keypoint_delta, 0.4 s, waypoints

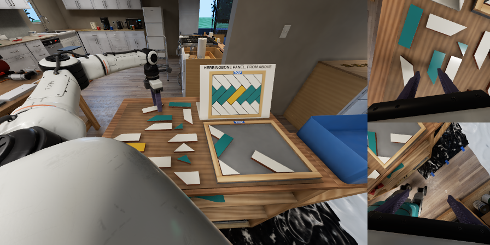R 319 185 -83, 0 100 0, 70 0 -72, 128. L -148 407 589, 1 100 -1, 49 -1 -87, 58. Base. Head 46 42. Camera 493, 0 67 74, 100 0 0

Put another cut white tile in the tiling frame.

R500500500500500500500500500 L427535551492500499502499504 B500500500
